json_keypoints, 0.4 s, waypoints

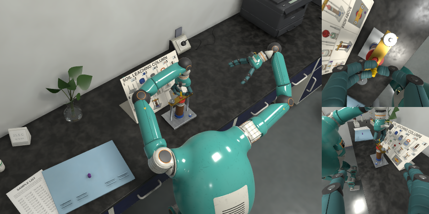R 417 -379 1145, 9 83 -55, 100 -8 4, 126, tips 0 -75 146, 12 74 147, -12 74 147. L 481 -70 1031, 1 0 -100, -73 -69 -1, 3, tips 0 12 129, 12 -5 130, -12 -11 131. Base. Camera -676 599 2467, 59 -28 -76, -40 -92 2
{"right": {"points": [405.8, -479.2, 1210.9, 343.8, -373.2, 1142.6, 489.3, -385.4, 1148.0], "thumb": [0.0, -74.9, 145.6], "index": [11.5, 73.6, 146.7], "middle": [-11.5, 73.6, 146.7]}, "left": {"points": [479.7, -69.9, 1151.5, 473.0, -77.5, 1031.4, 489.7, -61.7, 1031.6], "thumb": [0.0, 11.9, 129.0], "index": [11.5, -5.1, 129.8], "middle": [-11.5, -11.4, 130.8]}, "base": [0.0, 0.0, 0.000]}

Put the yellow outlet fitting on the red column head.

{"right": {"points": [405.7, -479.2, 1210.9, 343.8, -373.2, 1142.7, 489.3, -385.4, 1148.1]}, "left": {"points": [481.9, -70.0, 1141.3, 475.8, -77.5, 1021.3, 490.3, -63.7, 1021.4], "thumb": [0.0, 6.8, 126.2], "index": [11.5, -4.1, 128.9], "middle": [-11.5, -2.6, 125.0]}, "base": [-0.2, -0.1, 0.000]}
